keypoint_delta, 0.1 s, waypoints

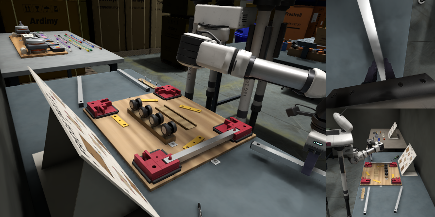R 407 390 457, 0 100 0, 69 0 73, 19. Base. Camera 420, 2 45 89, 100 -5 0

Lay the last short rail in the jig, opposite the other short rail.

R380450590508500521492500479 B500500500
